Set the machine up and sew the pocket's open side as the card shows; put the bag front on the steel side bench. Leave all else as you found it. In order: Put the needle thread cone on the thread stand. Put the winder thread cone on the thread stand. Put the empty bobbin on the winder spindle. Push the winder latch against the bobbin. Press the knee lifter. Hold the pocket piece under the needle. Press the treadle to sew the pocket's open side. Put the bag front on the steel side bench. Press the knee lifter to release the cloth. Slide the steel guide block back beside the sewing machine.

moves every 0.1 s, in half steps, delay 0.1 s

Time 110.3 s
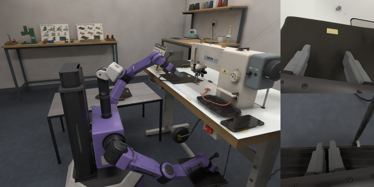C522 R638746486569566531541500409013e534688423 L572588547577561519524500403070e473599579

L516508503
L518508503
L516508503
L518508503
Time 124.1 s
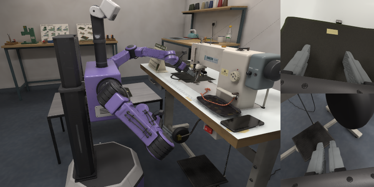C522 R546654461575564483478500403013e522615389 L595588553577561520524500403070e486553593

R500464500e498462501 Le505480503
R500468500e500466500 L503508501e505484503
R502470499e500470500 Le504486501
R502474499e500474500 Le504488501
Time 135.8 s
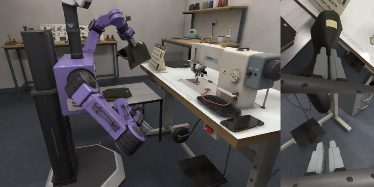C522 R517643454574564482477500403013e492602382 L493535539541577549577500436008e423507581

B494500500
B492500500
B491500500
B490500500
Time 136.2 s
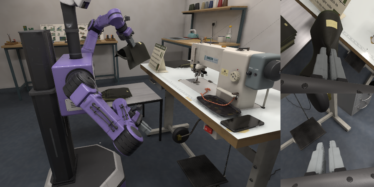C522 R515643453574564482477500403013e491602381 L491535539541577549577500436008e422507580

B490500500
B489500500
B489500500
B489500500
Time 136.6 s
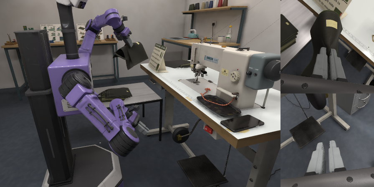C522 R510643452574564482477500403013e486602380 L486535538541577549577500436008e417507579

B489500499
B489500499
B490500500
B491500500
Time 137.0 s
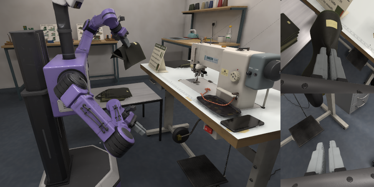C522 R506643451574564482477500403013e482602379 L483535537541577549577500436008e414507578

B492500500
B493500500
B495500500
hold
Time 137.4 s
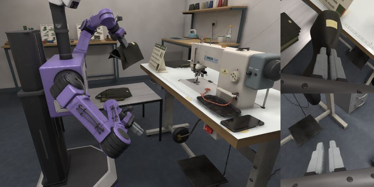C522 R503643450574564482477500403013e479602378 L479535536541577549577500436008e410507577

B499500500
B499500500
B498500500
B497500500
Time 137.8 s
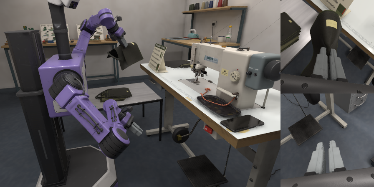C522 R502643450574564482477500403013e478602378 L479535536541577549577500436008e409507577

B495500500
B493500500
B492500500
B491500500
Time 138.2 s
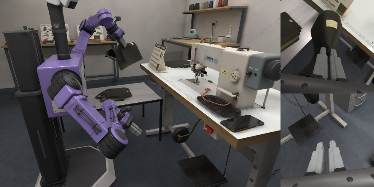C522 R500643449574564482477500403013e476602377 L477535535541577549577500436008e407507576

B490500500
B489500500
B489500500
B489500500
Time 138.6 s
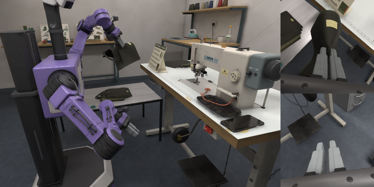C522 R497643449574564482477500403013e473602376 L473535534541577549577500436008e404507576

B489500500
B489500500
B490500500
B490500500
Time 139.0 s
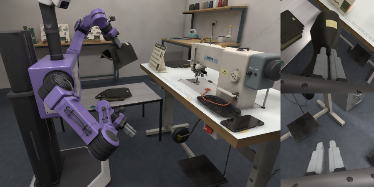C522 R493643447574564482477500403013e469602375 L469535533541577549577500436008e400507575

B491500500
B492500500
B494500500
B495500500
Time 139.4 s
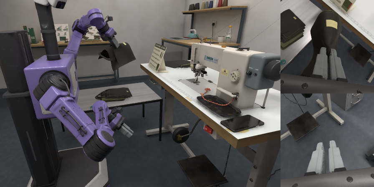C522 R489643446574564482477500403013e465602374 L465535532541577549577500436008e396507574

hold
hold
B499500500
B497500500
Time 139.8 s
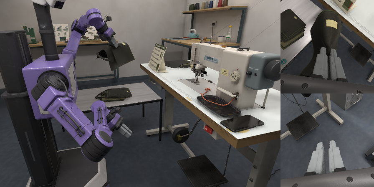C522 R488643446574564482477500403013e464602374 L464535532541577549577500436008e395507573

B496500500
L497498499 B494500500
B493500500
B491500500
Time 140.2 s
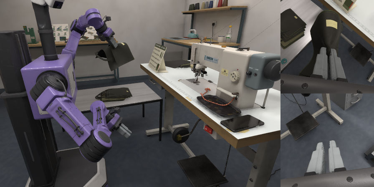C522 R487643446574564482477500403013e462602374 L463535532541577549577500436008e394507573

B491500500
B490500500
B489500500
B488500500
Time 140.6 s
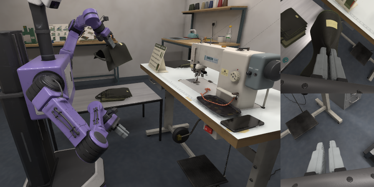C522 R483643445574564482477500403013e459602373 L459535531541577549577500436008e390507572

B489500500
B490500500
B491500500
B491500499
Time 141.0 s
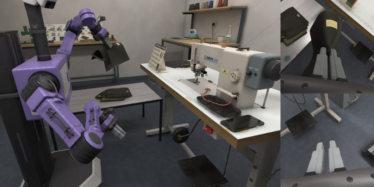C522 R478643444574564482477500403013e454602371 L455535529541577549577500436008e385507571

B493500499
B494500500
hold
hold
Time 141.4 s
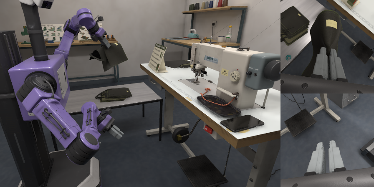C522 R476643443574564482477500403013e452602371 L452535529541577549576500436008e383507570

B499500505
B498500517
B497500533
L496500501 B497500548
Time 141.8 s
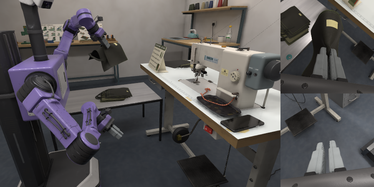C522 R476643444575565483478500402013e452602372 L451535530540577550577500437008e381507570

L497500503 B495500561
R501500502500498500500 B494500570
B494500577
B494500581
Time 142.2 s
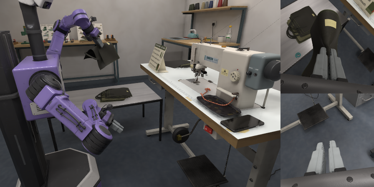C522 R474643463576564497497500400013e466602390 L434535543531577556588500452008e355507570

B494500581
R498500501 B494500578
B494500572
L500500500 B495500563
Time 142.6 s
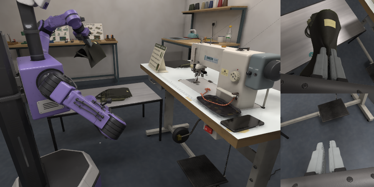C522 R468643486575564514519500402013e476602412 L412535554518577562596500472008e329507563

B496500551
R502500499 B497500537
L502500499 B498500521
R501500497
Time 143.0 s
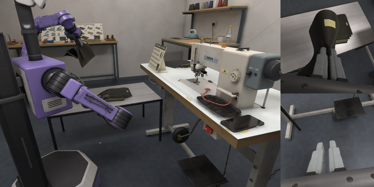C522 R462643498573564524532500405013e480602424 L397535559510577563599500485008e316507558

R501500497500502500500 L504500499
R501500497
hold
hold
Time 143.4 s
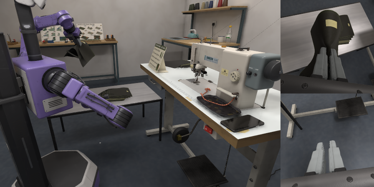C522 R462643499573564524531500405013e480602424 L397535559509577564599500486008e316507558

hold
hold
hold
hold
